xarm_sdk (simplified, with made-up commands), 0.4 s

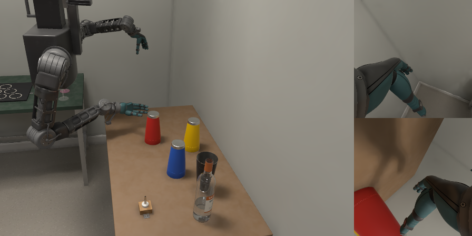R 433 -40 127, 95 -32 -5, 29 91 -29, 96, tips 15 -12 123, 21 106 124, 4 106 125, -13 107 122. L 439 451 335, 13 -4 -99, -55 -84 -4, 96, tips 15 12 123, 21 -106 124, 4 -106 125, -13 -107 122. Base. Camera 387 -1527 956, 14 86 -50, 99 -13 6
right.set_servo_cartesian([432.6, -40.2, 126.8, -99.9, 72.8, -118.0])
right.set_gripper_position(850)
right.move_thumb(15.0, -12.0, 123.1)
right.move_index(21.1, 105.6, 124.2)
right.move_middle(4.0, 106.3, 125.3)
right.move_ring(-12.5, 106.7, 121.6)
left.set_servo_cartesian([438.5, 450.5, 335.1, -178.0, -7.8, -33.4])
left.set_gripper_position(850)
left.move_thumb(15.0, 12.0, 123.1)
left.move_index(21.1, -105.6, 124.2)
left.move_middle(4.0, -106.2, 125.3)
left.move_ring(-12.6, -106.9, 121.5)
base.move(0.0, 0.0, 0.0)

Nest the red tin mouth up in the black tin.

right.set_servo_cartesian([423.8, -63.7, 87.5, -169.1, 64.6, -199.8])
right.move_thumb(14.9, -12.0, 123.1)
left.set_servo_cartesian([438.7, 450.5, 335.1, -178.0, -7.7, -33.4])
base.move(-0.1, 0.1, 0.0)
